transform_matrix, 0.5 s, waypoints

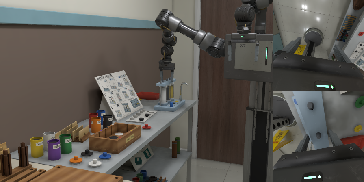R 58 -657 198, 0 0 -100, 32 -95 0, 66. L 452 80 407, 0 0 -100, 26 -97 0, 110. Base. Camera 1994 758 528, -74 -65 -17, -66 75 0
right matrix: 0.948 0.319 -0.001 0.058 0.319 -0.948 -0.003 -0.657 -0.002 0.002 -1.000 0.198; gripper: 0.066
left matrix: 0.966 0.259 0.000 0.452 0.259 -0.966 0.005 0.080 0.001 -0.004 -1.000 0.407; gripper: 0.110
base: 0.000 0.000 0.000

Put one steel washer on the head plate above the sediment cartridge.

right matrix: 0.922 0.388 0.003 0.121 0.388 -0.922 0.005 -0.638 0.004 -0.003 -1.000 0.254; gripper: 0.026
left matrix: 0.966 0.259 0.000 0.452 0.259 -0.966 0.004 0.080 0.001 -0.003 -1.000 0.407
base: 0.000 0.000 0.001
